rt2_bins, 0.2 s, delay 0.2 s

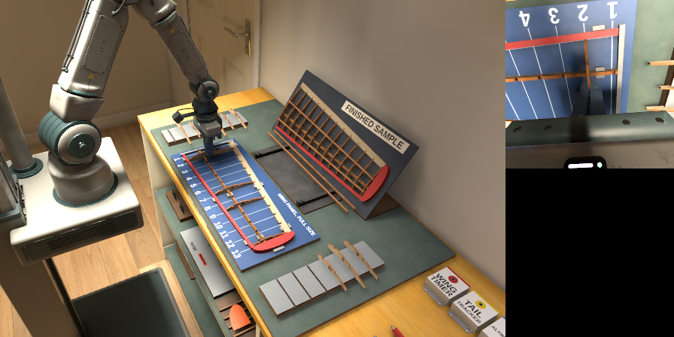R 435 59 48, 1 0 -100, -1 100 0, 2. Base. Camera 66 -926 801, 37 69 -62, 89 -46 2

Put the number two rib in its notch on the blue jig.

0 128 128 128 128 128 128 255 128 128 128
